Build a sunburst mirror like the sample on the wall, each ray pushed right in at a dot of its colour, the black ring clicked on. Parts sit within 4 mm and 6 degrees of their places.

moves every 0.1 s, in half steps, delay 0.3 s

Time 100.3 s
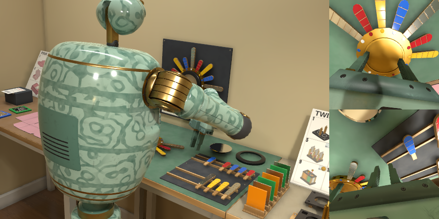C518 R539652596477596486554501416025e566600534 L487658629500600500403500475081e425570649

R533508462500464500500 L497500497500516503500
R518504478499476499500 L497500497500516503500
L497500500500514503500
L497500500500512503500
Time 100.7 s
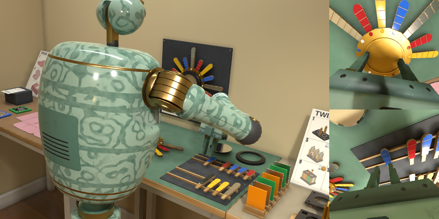C518 R551654584482596481575501434025e571600524 L487658629501600499401500486081e424571649

R500500500 L499500499500510503500
L499500499500508503500
Le507492499
L497500497
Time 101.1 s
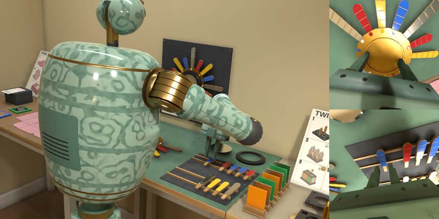C518 R552654582484596479580500440025e572600522 L487658629501600499400501494081e424571649

hold
hold
hold
hold
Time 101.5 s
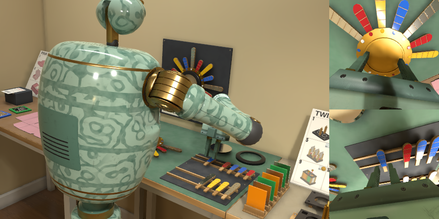C518 R552655582484596479580500440025e572600522 L487658629501600499400501496081e425570649

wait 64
R500508500501498499500
R499518501
R499522501
R503518503
R507512507
R508506512
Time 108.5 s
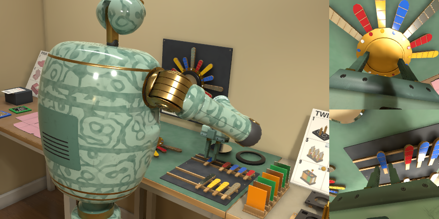C518 R552657583485597479580500440025e571601522 L487658629501600500400501496081e425570649

hold
hold
hold
R500498500501500501475
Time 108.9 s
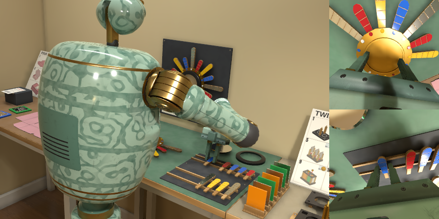C518 R554660585485597479580500440025e569602524 L487658629501600500400501496081e425570649

Re497508500
R499498499500500500500
hold
R499490499
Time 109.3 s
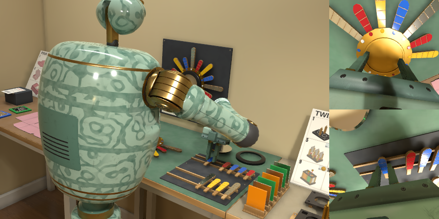C518 R554659585484597480580501440019e569602524 L487658629501600500400501496081e425570649

R500476500
R494468508500508500500
R479470521500522500500
R464480540500534500500
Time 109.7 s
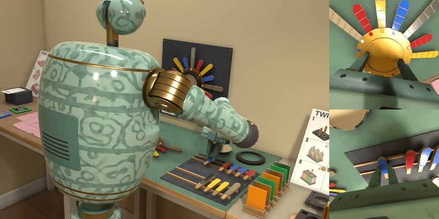C518 R554658585484597480580500440019e569603524 L487658629501600500400501496081e425570649

R450486555500540500500
R444492563500540500500
R441496569501540501500
R439498570501540501500
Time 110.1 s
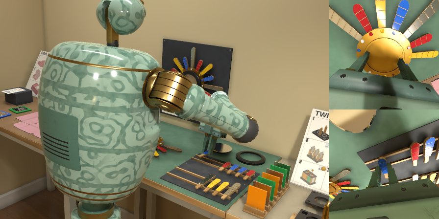C518 R549653591481597482569500427019e570600527 L487658629501600500400501496081e424570649

R441498569501538501500
R441498569500538500500
R441498572501540499500
R442504568501540499500
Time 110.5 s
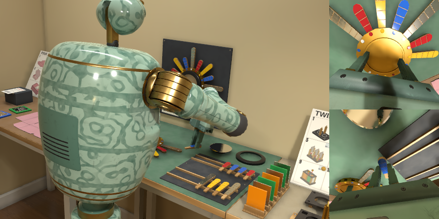C518 R537653605476596488545500411019e563599539 L487658629501600500400501496081e425570649

R448516562503540500500
R456524553503538500500
R467526541500538500500
R480520526500530500500
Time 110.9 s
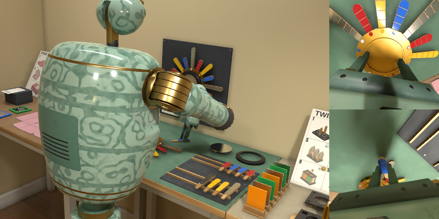C518 R525653620474597495518499402019e554598550 L487658629501600500400501497081e425570649

R492510509501516499500
hold
hold
hold
